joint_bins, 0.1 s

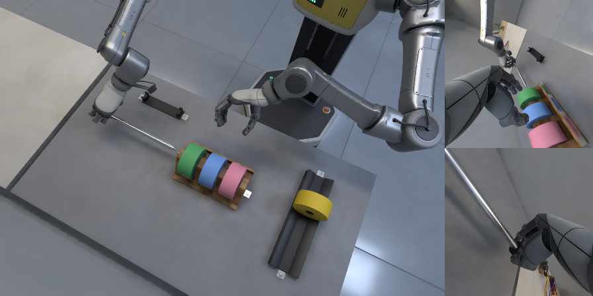R joints 68 56 -67 64 -136 51 -161, 825 -419 864, 15 -50 -85, 98 17 8, 27, tips 15 29 134, 25 72 135, 6 72 135, -12 66 131. L joints 64 41 -58 119 46 -64 -2, 652 -3 985, 55 7 -83, -15 99 -2, 56, tips 13 -15 134, 25 -87 136, 6 -87 135, -12 -88 131. Torso joints 665. Base. Camera 985 186 1734, -31 -22 -92, -59 81 1

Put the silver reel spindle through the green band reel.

131 128 124 126 131 127 128 28 128 128 128 128 128 128 128 128 128 128 128 128 129 128 128 128 129 127 128 138 128 128 128 128 128 128 128 128 128 128 128 128 126 128 128 128
